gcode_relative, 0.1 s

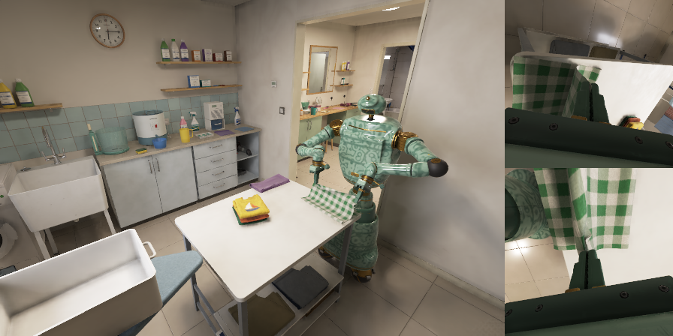R 442 -115 920, 3 5 -100, 100 8 4, 2. L 462 189 917, 53 -1 -85, 85 0 53, 2. Base. Camera 1649 730 1637, -56 -72 -40, -78 62 -2

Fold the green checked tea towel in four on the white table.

T1 G91 G1 X-5.7 Y0.4 Z-6.8 A-0.5 B0.3 C0.8 S0.0
T2 G91 G1 X-6.5 Y0.0 Z-6.8 A-0.1 B0.3 C0.0 S2.5
